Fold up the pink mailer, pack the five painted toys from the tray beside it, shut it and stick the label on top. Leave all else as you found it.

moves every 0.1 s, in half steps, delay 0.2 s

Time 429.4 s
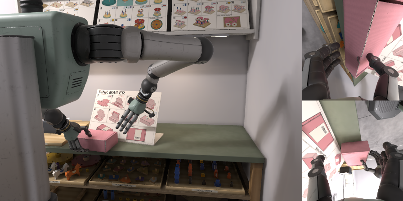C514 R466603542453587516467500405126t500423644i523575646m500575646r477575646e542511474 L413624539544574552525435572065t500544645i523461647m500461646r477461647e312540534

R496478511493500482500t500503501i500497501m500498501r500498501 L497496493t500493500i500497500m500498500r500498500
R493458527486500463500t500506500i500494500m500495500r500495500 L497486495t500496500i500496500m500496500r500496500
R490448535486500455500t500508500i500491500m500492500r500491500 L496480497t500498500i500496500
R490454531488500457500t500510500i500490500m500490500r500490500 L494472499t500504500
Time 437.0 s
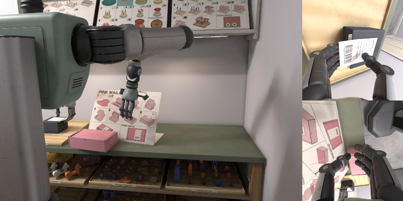C514 R466593550484599505467500405007t500487645i523511647m500511646r477512647e527499495 L359611614457590508411457516039t500530645i523473647m500473646r477473647e359511550

L503496494t500494500i500505500m500505500r500505500
L503496494t500494500i500505500m500505500r500505500
L503496494t500494500i500505500m500505500r500505500
L503496494t500494500i500505500m500505500r500505500
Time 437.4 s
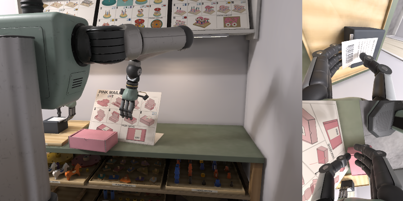C514 R466593550484599505467500405007t500487645i523511647m500511646r477512647e527499495 L360610614457590508411457516027t500524645i523479647m500479646r477479647e360511550

L505496495t500495500i500505500m500505500r500505500
Lt500495500i500505500m500505500r500505500
L503500494t500495500i500505500m500505500r500505500
L503500494t500495500i500505500m500505500r500505500
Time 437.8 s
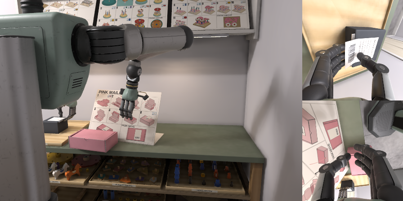C514 R466593550484599505467500405007t500487645i523511647m500511646r477512647e527499495 L361610614457590508411457516016t500518645i523485647m500484646r477485647e361511550

L503500494t500495500i500505500m500505500r500505500
L503500494t500495500i500505500m500505500r500505500
L503502494t500495500i500505500m500505500r500505500
Lt500495500i500505500m500505500r500505500
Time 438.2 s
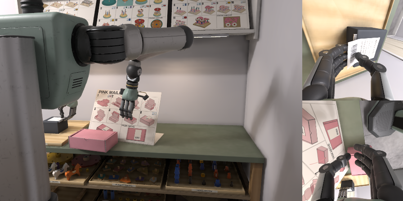C514 R466593550484599505467500405007t500487645i523511647m500511646r477512647e527499495 L362611614457590508411457516006t500513645i523490647m500489647r477490647e361512550

Lt500499500i500505500m500505500r500505500
Lt500497498i500501499m500502499r500501499
Lt500493497i500501499m500503498r500501499
Lt500492496i500501498r500501498
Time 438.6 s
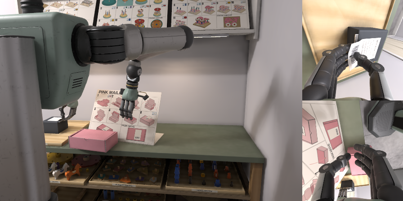C514 R466593550484599505467500405007t500487645i523511647m500511646r477512647e527499495 L362611614457590508411457516001t500511645i523495647m500492647r477495647e362512550

Lt500491497i500503499m500505498r500503499
Lt500492497i500503499m500506498r500503499
Lm500507497
L501496496m500508497
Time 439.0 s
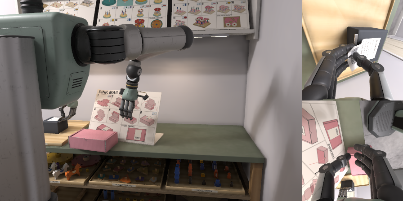C514 R466593550484599505467500405007t500487645i523511647m500511646r477512647e527499495 L362611614457590508411457516000t500508644i523497645m500491647r477497645e362512550

L503482494501500496500
L507466495499500492500r500501500
L507456495498500489500t500493497i500501500
L499452494496500487500m500507497
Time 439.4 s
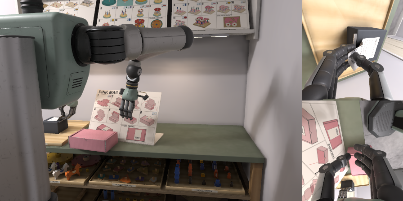C514 R466593550484599505468500405007t500487645i523511647m500511646r477512647e527499495 L363608614460591508410459517000t500506644i523498645m500493647r477498645e359508550

L491442496495500481500
L484432499496500477500t500495498m500508497r500501500
L482428499496500475500e442450495
L482434499494498477500e453458491
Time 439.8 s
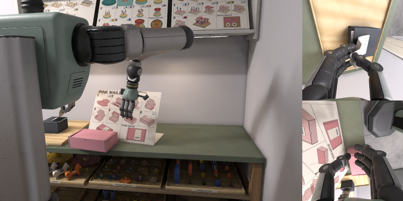C514 R466593550484598505467500405007t500487645i523511647m500511646r477512647e527499495 L362595614472596506406471518000t500506644i523498645m500492647r477498645e347498551

L490458498497500485500
L499486496499500496500
hold
hold
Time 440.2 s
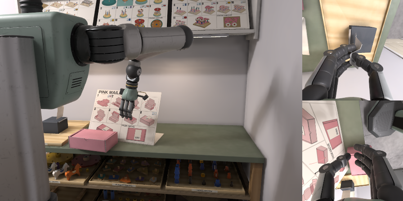C514 R466593549484599505467500405007t500487645i523511647m500511646r477512647e527499495 L360586614483598503403483518000t500506644i523498645m500492647r477499645e339491549

hold
hold
R477506512498500500500 L493498460503504494500m500509496
R456514529496500497500 L490496423506508489500
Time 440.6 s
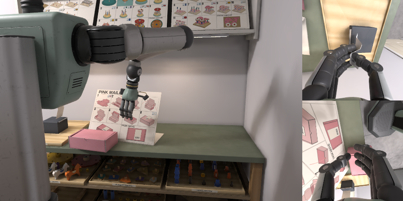C514 R466593550484599505468500405007t500487645i523511647m500511646r477512647e527499495 L361586614483598503403482518000t500506644i523498645m500492647r477499645e339491549

R440516538496500497500 L485494404509510485500
R436518541496500497500 L487496396511510486500
R451516534496500497500 L490494388511510484500
R479506514 L492494387509510483500
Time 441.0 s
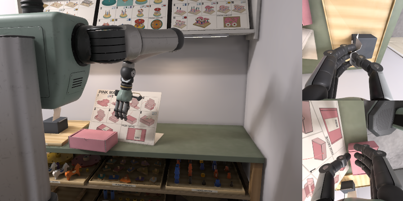C514 R455597558485599502468497405007t500487645i523511647m500511646r477512647e515501506 L358586596492599511403489524000t500506644i523498645m500492647r477499645e312488541

R500500500500500500500 L500494390509514485500
L510494398510518490500
L527498418515526497500
L550502450519534508500
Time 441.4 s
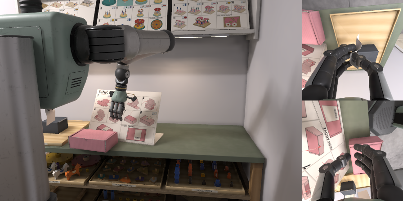C514 R452598560486599501468496405007t500487645i523511647m500511646r477512647e511502509 L358585570505598521407497536000t500506644i523498645m500492647r477499645e292492528

L564504471519540518500e558482547
L573504477521544520500e581478557
L573504477523544518500e590486555
L572504474523544518500t500496499i500501500m500510496e596488552
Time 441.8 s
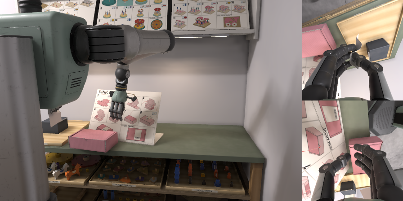C514 R452598560486599501468496405007t500487645i523511647m500511646r477512647e511502509 L370585565502594534421481558000t500506644i523498645m500492647r477499645e301489535

L570504474523544518500
L567504476523542518500
L569504478523542518500e618488534
L571506476523544518500e640470522
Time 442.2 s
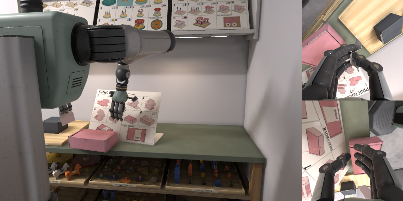C514 R452598560486599501468497405007t500487645i523511647m500511646r477512647e511502509 L386587561503587549447460575000t500506644i523499645m500493647r477499645e323487545

L569504478523544518500t500495498i500501500m500511495r500501500e641470507
L569504478523544518500e643474494
L569504478523542518500e635482486
L567502478523542518500e622498480
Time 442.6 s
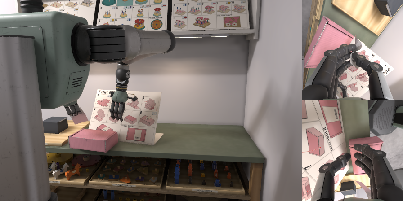C514 R452598560486599501468496405007t500487645i523511647m500511646r477512647e511502509 L402588556510578561481441578000t500506644i523500645m500493647r477499645e355481547

L567504476523544518500e622496467
L567506480523544518500e608500463
L552504483518534513500
L524500490509516506500
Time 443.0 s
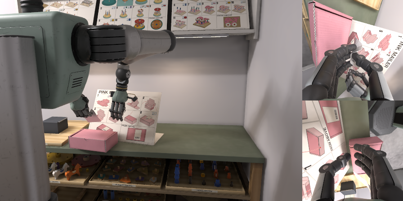C514 R452598560486599501468496405007t500487645i523511647m500511646r477512647e511502509 L419589551523568570518427566000t500506644i523500645m500493647r477499645e383480540

hold
hold
hold
hold
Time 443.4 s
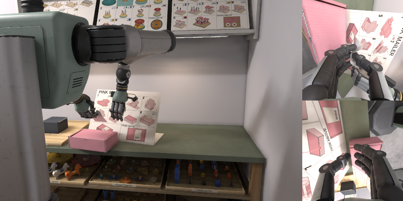C514 R452598560486599501468496405007t500487645i523511647m500511646r477512647e511502509 L421589551525567570522425563000t500506644i523500645m500493647r477499645e387481539

hold
L498500498
hold
hold
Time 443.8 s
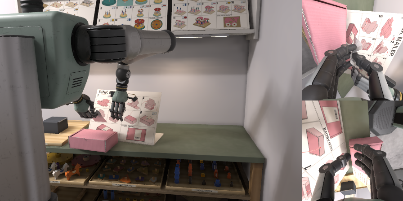C514 R452598560486599501468496405007t500487645i523511647m500511646r477512647e511502509 L421589551525567570522426563000t500506644i523500645m500493647r477499645e386481539

hold
L497524493
L496548491
R498498498 L498550491
L497542493
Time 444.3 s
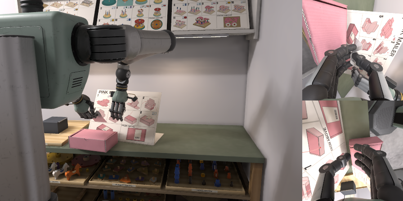C514 R452598560486599501468497405007t500487645i523511647m500511646r477512647e511502509 L421593551525567570522426563000t500506644i523500645m500493647r477499645e389486539

L495534493
L495528493e511524498
L494530489500500502500e513526496
L495534485
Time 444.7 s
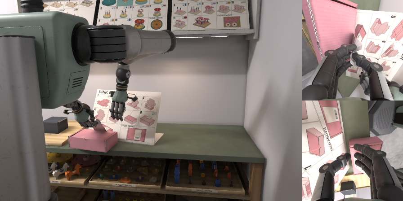C514 R452598560486599501468497405007t500487645i523511647m500511646r477512647e511502509 L420603550525567570522426563000t500506644i523500645m500493647r477499645e392494539

L493532482
R492500499 L493528484e499540506
R460510507499500496500 L496516491e490528508
R424524515498500491500 L497504495
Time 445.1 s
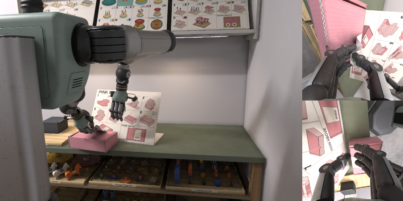C514 R452598560486599501468497405007t500487645i523511647m500511646r477512647e511502509 L420610547524567570522426563000t500506644i523500645m500493647r477499645e394502539

R405530517496500489500e393512552
R405528517496500487500
R414530515498500489500
R429536511498500491500
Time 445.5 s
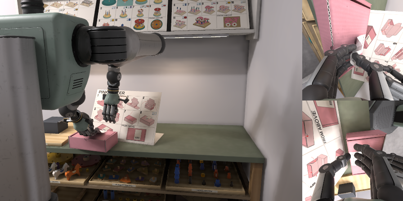C514 R437603563492600499467496406007t500487645i523511647m500511646r477512647e490504519 L419611547524567570522426563000t500506644i523500645m500493647r477499645e393504539

R457542504
R484544497
R501536494
R503524496
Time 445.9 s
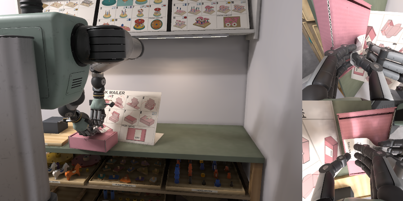C514 R424613565497600497467496406007t500487645i523511647m500511646r477512647e476511522 L419611547524567570522426563000t500506644i523500645m500493647r477499645e393504539

R500512498
hold
hold
R497506493494500501500t500498501
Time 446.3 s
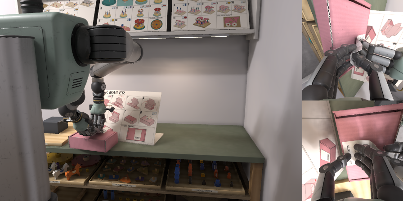C514 R424616565497600497467496406006t500488644i523512646m500511646r477512647e476512522 L419611547524567570522426563000t500506644i523500645m500493647r477499645e393504539

R496504487489500504500t500498502
R495504483485498505500
R495504483482498507500t500498502
R495506485t500499501
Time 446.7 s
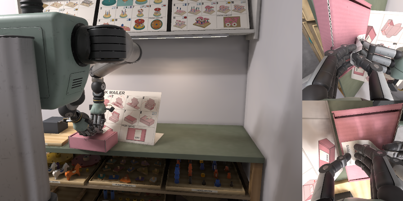C514 R424616564496600493467492406007t500486645i523512647m500511646r477512647e474513522 L419611547524567570522426564000t500506644i523500645m500493647r477499645e393504539

Lm500512494r500502499
hold
hold
Lt500497499m500506498r500501500
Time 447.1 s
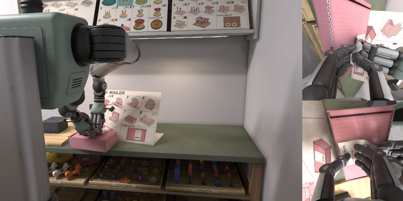C514 R423615563494599487468486406008t500486645i523511647m500511646r477512647e473513522 L419611547524567570522426563000t500506644i523500645m500493647r477499645e393504539

Ri500501500 Lt500499500m500500501r500499500
Rt500500501 Lt500501500i500499500m500499500
Lt500501500r500499500
Lt500502500i500498500m500499499r500499500
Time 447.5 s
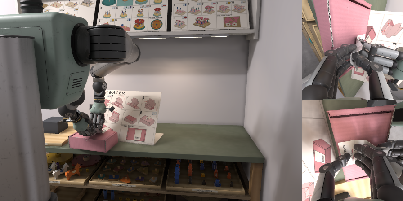C514 R423615563494599487468486406008t500486645i523511647m500511646r477512647e473513522 L419611547524567570522426563000t500507645i523500645m500492648r477498645e393504539

Lt500502500i500498500m500499500r500498500
Lt500505500i500494500m500495500r500494500
Lt500509500i500488501m500490499r500489500
Lt500510500i500487501m500488499r500488501
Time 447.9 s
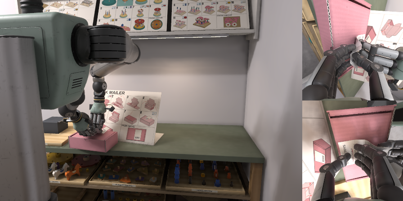C514 R423615563494599487468486406007t500487645i523512647m500511646r477512647e473513522 L419611547524567570522426563000t500508645i523498645m500491647r477497645e393504539

Lt500507500m500490499r500491501
Rt500497501 Li500494501m500493499
Rt500496501
Rt500495501 Lm500498500
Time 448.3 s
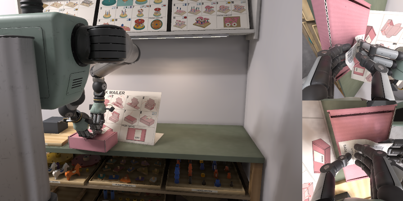C514 R423616563494599487468485406005t500489645i523512647m500511646r477512647e473513522 L419611547524567570522426563020t500517645i523485646m500480646r477485646e393504539

Lr500499500
Rt500494502 Lm500501500
Lm500502500
Rt500494502 Lm500502500
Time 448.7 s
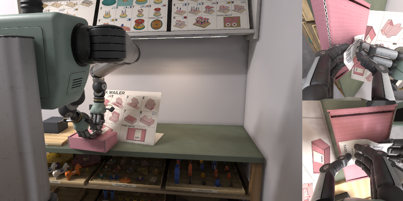C514 R423616563493599486468485406005t500488644i523512647m500511646r477512647e473514522 L419611547524567570522426563023t500518645i523483646m500478646r477483646e393504539

Lm500502500
Rt500493503 Lm500502500
Lm500502500
L497500493
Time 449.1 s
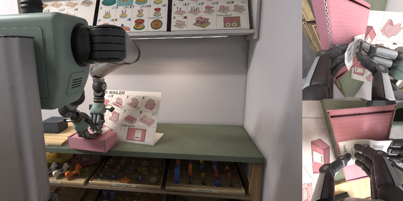C514 R423616562493599486468485406006t500488644i523512647m500511646r477512647e473514522 L419611547524567570522426563020t500518645i523483646m500480646r477483646e393504539

Rt500493503 L494500489500502500500m500502501
L493500484500504500500
Rt500492503 L491500480500504500500
L490498478500504500500
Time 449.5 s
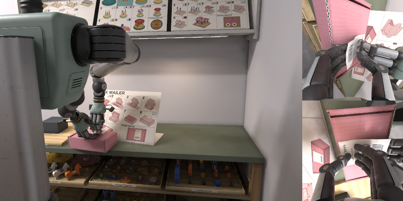C514 R423616563493599486468485406006t500488644i523512647m500511646r477512647e473513522 L419611546525567570523426563018t500518645i523483646m500482647r477483646e394505539

L492498478500506500500
Rt500491504 L488498475498508500500m500499499
Rt500490504 L483496472498514502500m500500499
L477492469495518503500
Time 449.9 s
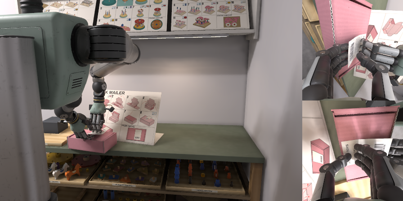C514 R423616562493599486468485406006t500488644i523512647m500511646r477512647e473514522 L417611542528567568525426562017t500518645i523483646m500483647r477483646e395506538

L476490465493520503500
Rt500490503 L481492470495518503500e466488520
L491496484
hold
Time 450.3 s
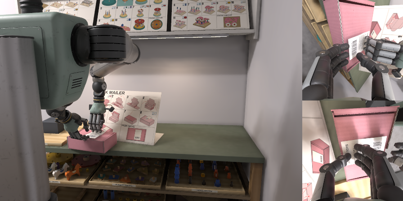C514 R423615562493599486468485406006t500488645i523512647m500511646r477512647e473513522 L413610535536570562535429561017t500518645i523483646m500483646r477483646e391504540

Rt500489503
Rt500489504
hold
hold
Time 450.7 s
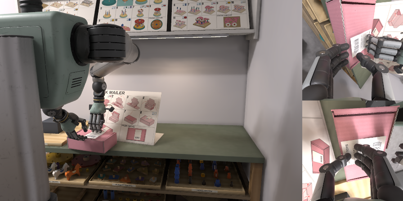C514 R423615562493599486468485406006t500487644i523512647m500511646r477512647e473513522 L412610535536571561537429560017t500518645i523483646m500483646r477483646e390504541

Rt500489504 L489494504490494500500t500499500i500501500m500501500r500501500e441448524
L482488511480488498500t500496500i500505500m500504500r500505500e399414539
L485484514476486498500e389418530
L485484514474486499500t500499500i500501500m500499500r500500501e380436523
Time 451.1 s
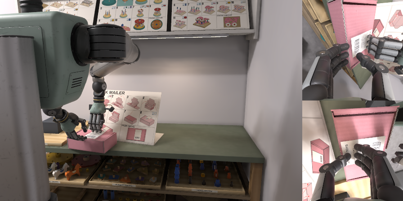C514 R423615562493599486468485406007t500487645i523512647m500511646r477512647e473513522 L410609536534573559535432565016t500518645i523484646m500484646r477484646e380496545

L484482521466486498500t500492497i500504499m500504499r500504499e342442518
L481484535458486498500t500499500i500501500m500501500r500501500e313464509
Rt500489503 L480492553451496501500t500496498i500503499m500502499r500504498e310492494
L480500567448506505500t500489496i500506498m500506498r500507498e340514485
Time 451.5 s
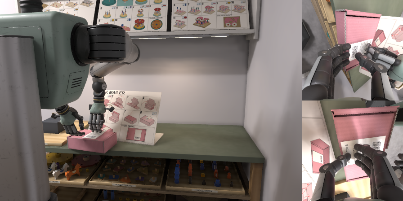C514 R423615562493599486468485406007t500487645i523512647m500511646r477512647e473513522 L406607541528585545526448581008t500513644i523488646m500487646r477487646e349485549

L480506574446510504500t500502501i500499500m500499500r500500501e387532485
L483512570451510503500t500496499i500502500m500502500r500502500e442544494
L490526553467508502500t500506503i500497501m500498501r500496501e477556502
L498540532483504503500i500498501m500499501e495566507
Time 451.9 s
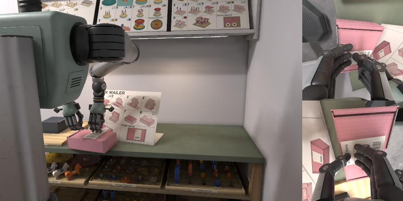C514 R423615562494599486468485406007t500487645i523512647m500511646r477512647e473513522 L401608555526596509530483594002t500509642i523491645m500489645r477491646e325491546

L500538512494500501500e501554504
L500526502498500500500e500532502
R503506496 L500514500e504518501
Li500497502e506512501
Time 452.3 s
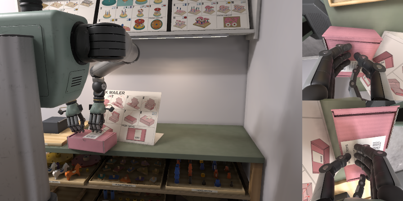C514 R423615562494599486468485406007t500487644i523512647m500511646r477512647e473513522 L401614561525597496532495594007t500513645i523490645m500488646r477488646e323501547

Rt500491503 Li500496503
Li500495504
R504508501t500492503 Li500495504
R505508507 L501510506i500494505
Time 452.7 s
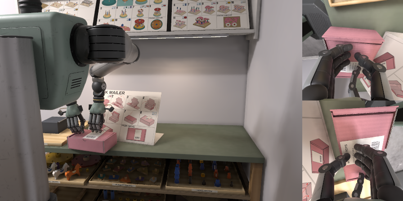C514 R423615562493599486468485406008t500486645i523512647m500511646r477512647e473514522 L401615561524597496533495594007t500513645i523491644m500488646r477488646e324501547

R508508514t500492503 L503510515
R509506516 L507512520i500494505
R509506516 L507514520
R508506512 L506516513i500500503
